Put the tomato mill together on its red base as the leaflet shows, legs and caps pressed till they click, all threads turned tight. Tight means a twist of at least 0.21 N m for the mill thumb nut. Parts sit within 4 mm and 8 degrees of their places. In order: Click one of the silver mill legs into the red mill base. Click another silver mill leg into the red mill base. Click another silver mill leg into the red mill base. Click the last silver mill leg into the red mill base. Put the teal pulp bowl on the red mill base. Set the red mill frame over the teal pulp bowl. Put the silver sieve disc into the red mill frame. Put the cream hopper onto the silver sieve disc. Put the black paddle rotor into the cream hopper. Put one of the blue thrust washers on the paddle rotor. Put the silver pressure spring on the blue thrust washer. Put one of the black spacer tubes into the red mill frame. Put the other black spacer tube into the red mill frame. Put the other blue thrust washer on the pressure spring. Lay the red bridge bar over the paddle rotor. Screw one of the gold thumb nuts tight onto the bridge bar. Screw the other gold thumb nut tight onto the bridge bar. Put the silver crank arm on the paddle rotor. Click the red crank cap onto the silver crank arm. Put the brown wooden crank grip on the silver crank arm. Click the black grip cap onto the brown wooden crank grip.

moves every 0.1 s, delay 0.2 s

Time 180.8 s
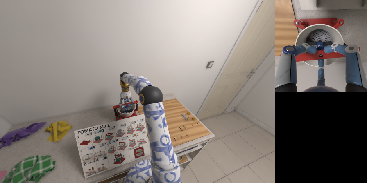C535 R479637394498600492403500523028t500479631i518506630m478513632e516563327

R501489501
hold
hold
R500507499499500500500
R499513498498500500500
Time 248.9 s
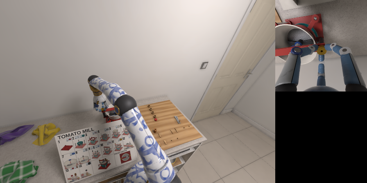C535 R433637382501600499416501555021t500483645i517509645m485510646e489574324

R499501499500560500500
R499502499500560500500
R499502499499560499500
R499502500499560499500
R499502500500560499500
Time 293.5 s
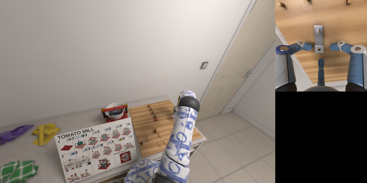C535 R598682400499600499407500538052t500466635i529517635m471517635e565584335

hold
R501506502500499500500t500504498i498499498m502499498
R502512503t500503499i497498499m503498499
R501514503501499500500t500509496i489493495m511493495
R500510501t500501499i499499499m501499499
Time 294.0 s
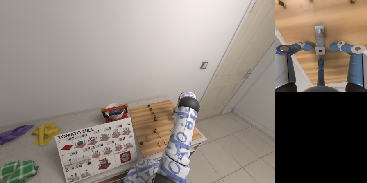C535 R598685401500600499407500537047t500468633i528516634m472516634e566586336

Rt500499500
R500501500
R500500500
hold
Rt500501500i497499500m503499500
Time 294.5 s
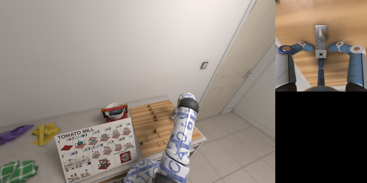C535 R598688401500600500407500537044t500470632i526515633m474515633e566587336

Rt500506500i495498500m505498500
Rt500506500
Rt500505500i496497500m504497500
Rt500503500i496497500m504497500
Rt500503500
Rt500502498i495497497m505497497
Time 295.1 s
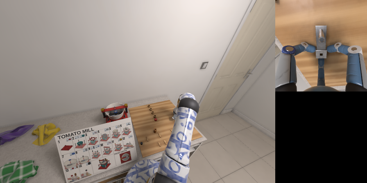C535 R598688401500600500407500537032t500476633i521512633m479512633e566587336

Rt500509494i486492490m514492490
R500499500t500511493i483490488m516491488
R499494500t500507496i489493493m510495494
R496487500500499500500
R485479499500497500500m509495495
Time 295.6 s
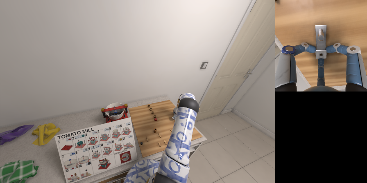C535 R598687401500600500407500537029t500477632i520511632m482510631e566586336

R471473497500494500500
R456471496500490500500
R446470496499486500500t500509495i487492491m511494494
R442471495499483500500t500510494i486491490m512493493
R441472494499480500500
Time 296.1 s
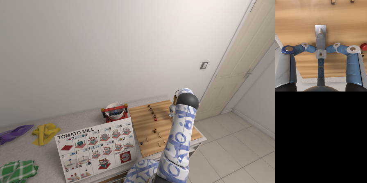C535 R581674400500600501403500523029t500476632i520511632m482510631e557573331

R440472494499479500500
R440472495499477500500m511494494
R440473495500476500500
R441473495500475500500
R441473495499475500500t500509494i487491491
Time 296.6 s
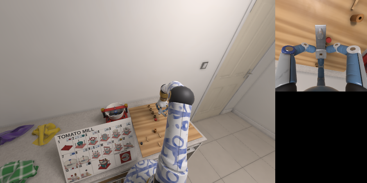C535 R550659398501600501401501484029t500476632i520511632m482510631e544561323

R441473495499475501500
R441473495499474501500
R441473495500474500500
R441474495500475500500
R441474495499475501500
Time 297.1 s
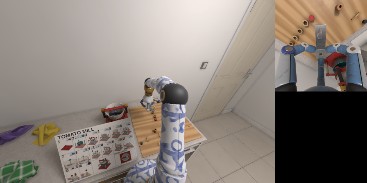C535 R518645395501600501419501441029t500476632i520511632m482510631e534556319

R441477495499475501500
R440481495500476500500m510494495
R437488495500477500500
R436493495500479501500
R438497496500482501500
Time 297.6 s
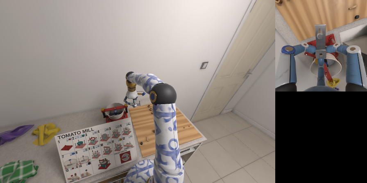C535 R485634393501600500453500412029t500476632i520511632m482510631e523558321

R442498496500484501500i488491491
R453499496500488501500m509495495
R466500497500492501500
R482500498
hold
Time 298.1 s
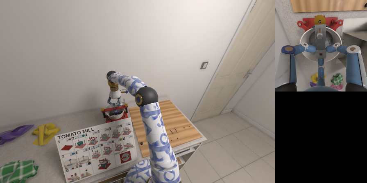C535 R458633390500600499477500403029t500476632i520511632m482510631e510566328

hold
hold
R501506499501501498500
R501511498502502497500
R500511498
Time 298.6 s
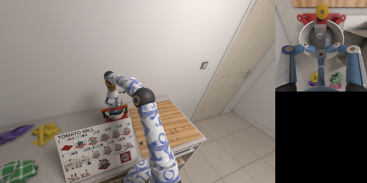C535 R457634390501600500477500403029t500476632i520511632m482510631e509567328

R500508499
R501508499
R501507500
hold
R500501500
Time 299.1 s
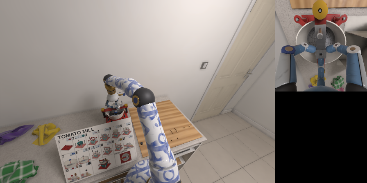C535 R457639390503600501476502403029t500476632i520511632m482510631e509566328

hold
hold
R501502500
R501504500500500499500i488490491m508494496
R501505501
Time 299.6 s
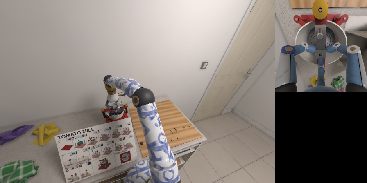C535 R457640390503600501476502403029t500476632i520511632m482510631e509567328

R501504501
R501502500
hold
hold
Rt500507495i491492493m506496497
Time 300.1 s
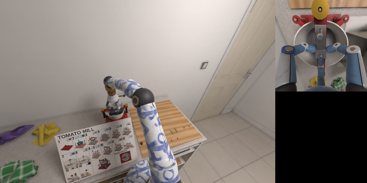C535 R457642390503600501476502403029t500476632i520511632m481510631e509567328

R501499500t500503498i497497498m502499499
Rt500499500i501500500m499500500
R501498501i501501500m499501500
R501494501t500498500i502501500m499501500
R501487500t500497500i502501500m499501500
R504477498500501500500t500494500i505503500m495503500
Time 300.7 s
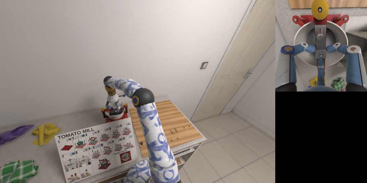C535 R457641390503600501476502403032t500475632i521512632m479511632e509567328

R510470497500502500500t500496500m494504500
R522470494499504500500m496503500
R533475492499506500500
R540489490500508500500t500500501
R544504490500510500500
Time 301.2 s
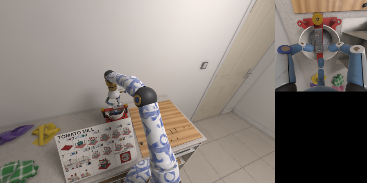C535 R464628388503600501472502404044t500470632i526515632m474515632e514560322

R548521490500512500500
R551532492500514500500
R553538494499516501500
R553538496499517501500
R553539499500518500500
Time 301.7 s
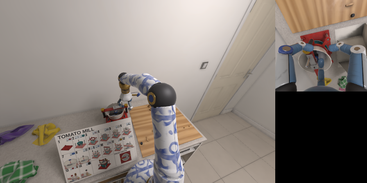C535 R489636383502600501452502412044t500470633i526515633m474515632e526552313

R553539502500518500500
R553539506500517500500
R552538509500517501500
R551538511500516501500
R551538513500514500500
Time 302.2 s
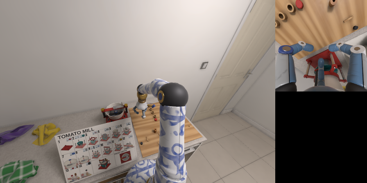C535 R517658384501600500427500432044t500470633i526515633m474515632e535554317

R549538515501512500500
R546536515501511500500
R538528512501508500500
R527520509500505500500
R514510505
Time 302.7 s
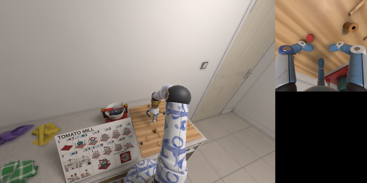C535 R543678391499600499413499451044t500470633i526515633m474515632e546565328

R504503502
R500500500501500499500
hold
hold
R498506505
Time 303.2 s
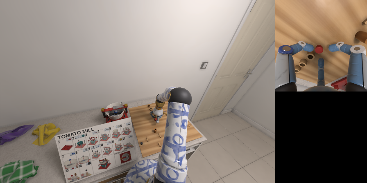C535 R548681393500600499411500454044t500470633i526515633m474515632e547567330

R496512508501499500500
R497514506
R499511502
R500506500
hold
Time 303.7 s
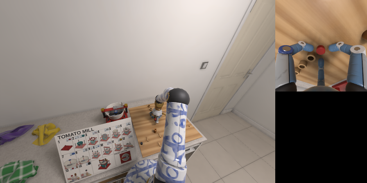C535 R547686395500600500412500453044t500470633i526515633m474515632e547571333

R500500500
hold
Rt500504500i498499500m502499501
Rt500510500i493496500m507496501
Rt500512500i490494500m510494500
Rt500501499i497498499m503498498
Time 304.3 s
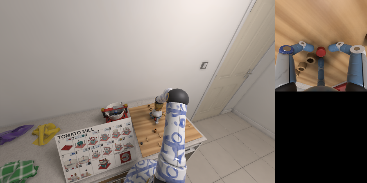C535 R547687395500600500412500453038t500474633i524514633m476514633e547571333

Rt500506495i489494493m511494493
Rt500501500i497498500m503498500
Ri500500502m499500502
Rt500503499i494497497m506497497
Rt500511492i483491487m516491487
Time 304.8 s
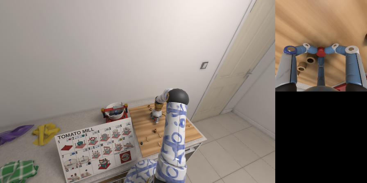C535 R547687395500600500412500453023t500480632i517509632m483509632e547571333

Rt500515488i478488480m522488481
R500499500t500513491i481489485m520489484
R500494500i482490486m519490485
R499487500t500512492m518490486
R495478500500501500500t500511492i483491487m517490486e492489492
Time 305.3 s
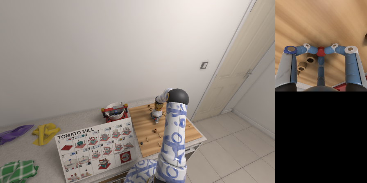C535 R547686395500600500412500453020t500481631i515508630m485509631e547570332

R488471499i484492488m516491487
R475465498499504500500t500510493i485492489m516491488
R463461497499506500500m515491488
R454460497499509500500t500509493
R451461497499510500500
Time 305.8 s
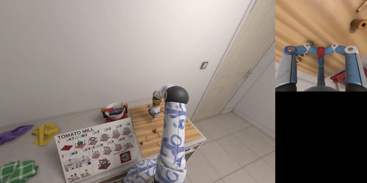C535 R537670395500600501409500458020t500481631i515508630m485509631e540562326

R450462497499511500500i486493490
R450462497499513500500t500509494m515492489
R450462497499514500500m515492488
R450461497499513500500t500510494
R450462497499513501500
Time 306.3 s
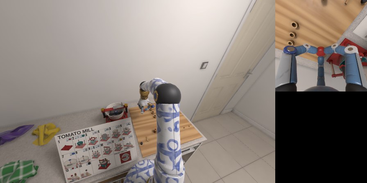C535 R510649393501600500402501479020t500481631i515508630m484508631e528556319

R450462497499514501500
R450462498499514500500
R449464498499513500500
R448472497500513500500
R449482497500512500500
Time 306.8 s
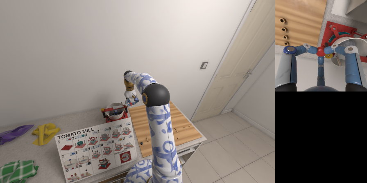C535 R483629392500600500400500504020t500481631i515508630m484508631e517556318

R452497498499510501500
R456511499499508501500
R466519499500505501500
R477519498500503501500
R489513498
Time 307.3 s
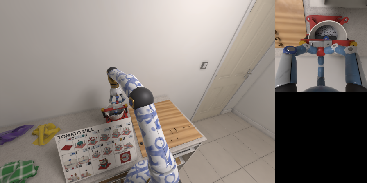C535 R459628390500600500402500521020t500481631i515508630m484508631e505563322

hold
hold
hold
R499505499501500500500
R498510499502500500500
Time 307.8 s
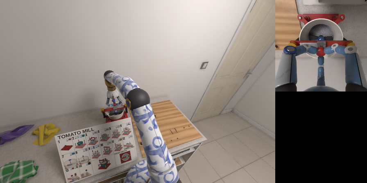C535 R456632390500600499403500522020t500481631i515508630m484508631e503564323

R499510499
R500507499
hold
R500501500
hold
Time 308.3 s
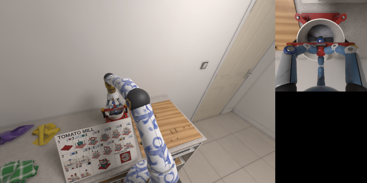C535 R456636389500600501403499522020t500481631i515508630m484508631e503564322

hold
R500501500500500499500t500512492i483492488m518490484
R500502501t500514490i480490485m521488480
R500504501t500515490i479489484m522488480
R501505500m522488479
R501504500
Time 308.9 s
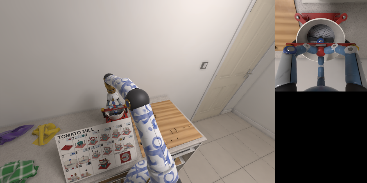C535 R456637390501600501402500522020t500481631i515508630m485508631e503564323

R500505500
R500506500
R501505500
R501501501
R501498501
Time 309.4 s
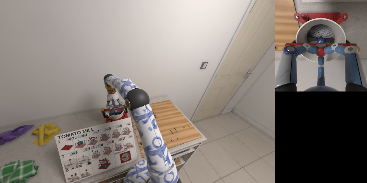C535 R456638390500600502403500522020t500481631i516508630m485509630e503564323

hold
R501498500
hold
hold
Rt500511493i483492489m517490486
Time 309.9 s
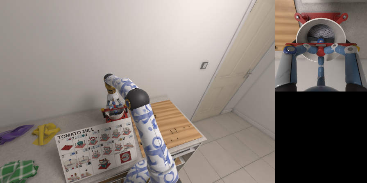C535 R456637390500600501403500522020t500481631i516508630m485508630e503564323

R501498500t500504498i494497497m507496496
Rt500499500i500500501m500501500
R501497500t500498500i501501500m499501500
R500493500t500498500i501501500m498501500
R502488499t500497500i502501499m498501500
R510480496t500494500i505503500m495503500
R521475494500501500500t500495501i505503501m495503501
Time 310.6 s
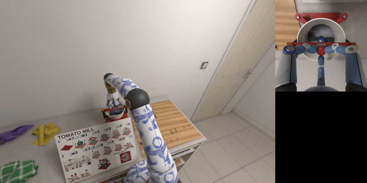C535 R456635390500600501403500522023t500479631i517509631m483509631e503564322

R535478490i504503501m495503501
R544485486499502500500m497502501
R549500484499503499500i502501501m498501501
R551516485500503499500
R551529485500503500500
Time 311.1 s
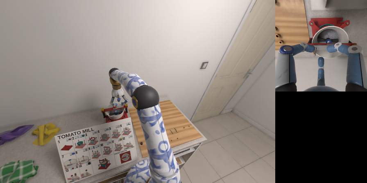C535 R472625385500600501403500525036t500473632i522513632m477513632e514553312

R551536484499504500500
R551539484499504499500
R551540485499503499500
R550540485500503500500
R550540485500504500500
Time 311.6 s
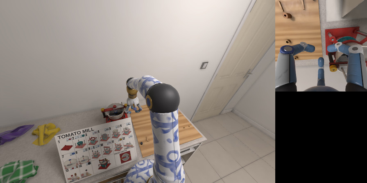C535 R500643377500600501405500531037t500473632i523513633m477513632e523548304

R550539485500504499500
R550539485500503499500
R549539485500503500500
R546536486
R538529489500502499500
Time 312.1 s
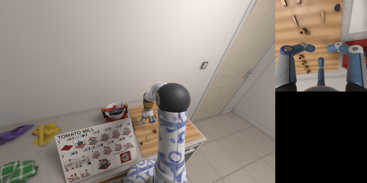C535 R526664369500600500407500536037t500473632i523513633m477513632e531549307

R527521492
R514511496
hold
hold
hold
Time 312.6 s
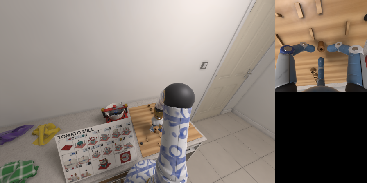C535 R541676364500600500408500538037t500473632i523513633m477513632e535551311

hold
R499508501
R498516501500500501500
R498517501
R499513500
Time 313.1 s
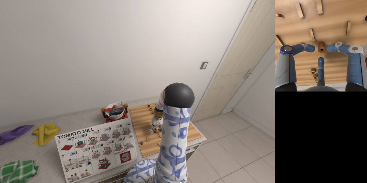C535 R541678365500600500408500538037t500473632i523513633m477513632e536553314

hold
R500502500
hold
hold
Rt500503500i497499500m502499500
Rt500506500i495498500m504498500
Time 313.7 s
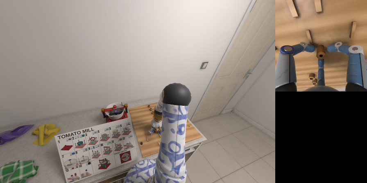C535 R541683365500600500408500538037t500474632i523513633m477513632e536554316

Rm504498500
Ri496497500m504498500
Rt500502500i496497500m504498500
Rt500502500m504498500
Rt500503500m503498500
Rt500503498i494497496m506496496
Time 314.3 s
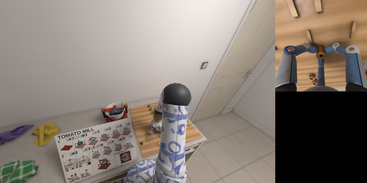C535 R541683365500600500408500538024t500480632i517509633m483510633e536554316

Rt500508495i487493491m512493491
Rt500509494i485492490m514492490
R500499500t500508495i488493492m512494492
R500493500t500507496i489494493m511494493
R499486501t500506497i490495494m510495494
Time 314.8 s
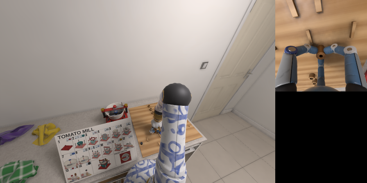C535 R541683365500600500408500538018t500482631i514508631m485508631e536554316

R493476503t500505497i491495494m509496494
R484468506t500504497i492496495m508496495
R472461511
R462457516499500500500
R456457519t500504498
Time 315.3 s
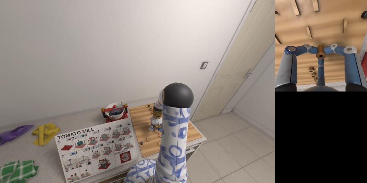C535 R536671367500600500408500538018t500482631i514508632m485508631e533549308

R454458520
R453459520
R452460521
R451461521
R451461521
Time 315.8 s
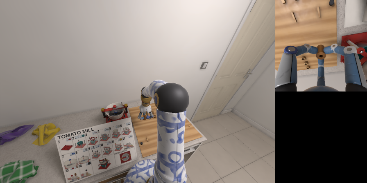C535 R512648377500600500408500539018t500482631i514508632m485508631e525548306

R451460521
R452462521
R452465521
R453469521
R460479518500500500500
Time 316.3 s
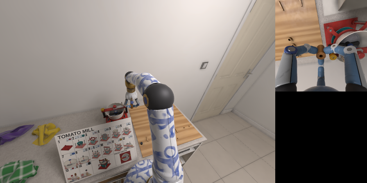C535 R486627387500600500408500539018t500482631i514508632m485508631e516554314

R469490514
R483497508
hold
hold
hold
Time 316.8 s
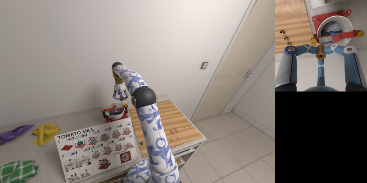C535 R471620394501600500408501539018t500482631i514508632m485508631e509562322

R499508500500500502500
R499515500500500503500
R500515500i493496495m507497495
R500510500
R500505499
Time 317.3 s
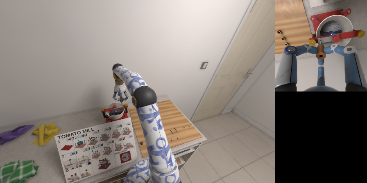C535 R470624394498600500408498539018t500482631i514508632m485508631e510561322

Rt500503499i494497496m506497497
Rt500502499i495497497m505498498
hold
R500501500
R501508500501500500500
